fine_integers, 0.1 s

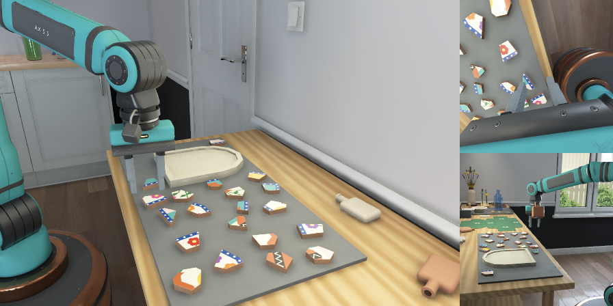R 181 -556 896, -1 0 -100, -86 52 0, 41. Camera -158 -1074 1204, 69 62 -38, 67 -75 0
18143,-55616,89618,15413,-27304,2,4117

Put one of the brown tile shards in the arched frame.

22541,-54691,84679,18453,-25451,-35,4117
